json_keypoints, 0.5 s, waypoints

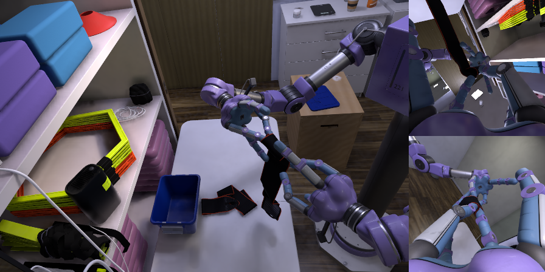R 683 -134 546, 0 100 -10, 100 -1 -9, 0, tips 0 -11 182, 116 0 177, 0 7 182, -115 0 177. L 701 -9 516, 1 -99 -14, 94 6 -33, 21, tips 0 20 179, 146 0 158, 0 -20 179, -146 0 158. Camera 1078 303 1140, -30 -66 -69, -83 54 -15
{"right": {"points": [683.1, -253.3, 557.8, 673.2, -133.8, 546.7, 693.1, -134.0, 544.9], "thumb": [0.0, -11.3, 182.2], "index": [115.5, 0.0, 176.9], "middle": [0.2, 6.8, 182.3], "ring": [-115.1, -0.1, 177.1]}, "left": {"points": [700.2, 109.3, 533.0, 720.3, -8.3, 508.8, 681.9, -10.6, 522.3], "thumb": [0.0, 20.0, 179.2], "index": [145.6, 0.0, 157.8], "middle": [0.1, -20.4, 179.3], "ring": [-145.7, 0.0, 157.6]}}

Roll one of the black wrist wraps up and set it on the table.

{"right": {"points": [683.0, -253.4, 557.8, 673.1, -133.9, 546.8, 693.0, -134.1, 544.9], "thumb": [0.0, 3.9, 173.8], "index": [115.1, 0.0, 177.1], "middle": [0.2, -10.7, 173.3], "ring": [-115.3, 0.0, 177.0]}, "left": {"points": [700.2, 109.3, 532.9, 719.9, -8.3, 509.0, 682.2, -10.5, 522.3], "thumb": [0.0, 19.9, 179.3], "index": [145.1, 0.0, 158.6], "middle": [0.1, -20.2, 179.3], "ring": [-145.4, 0.0, 157.9]}}
